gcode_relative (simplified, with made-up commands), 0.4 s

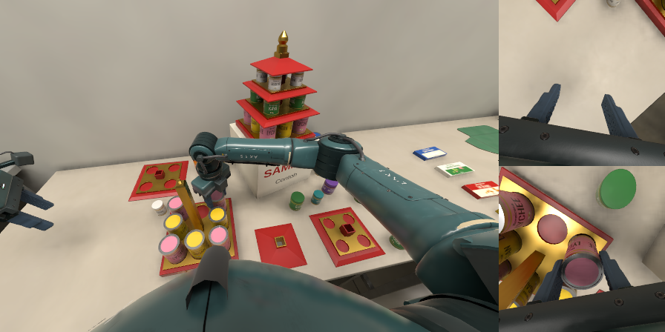R 445 36 834, 0 0 -100, 72 -70 0, 52. L 412 457 912, 9 -15 -98, -87 -50 0, 63. Base. Head -10 44. Camera 110 -14 1291, 71 -12 -69, -17 -99 0

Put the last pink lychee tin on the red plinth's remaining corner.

T1 G91 G1 X0.1 Y0.0 Z-2.1 A0.4 B-0.6 C0.0 S41.2
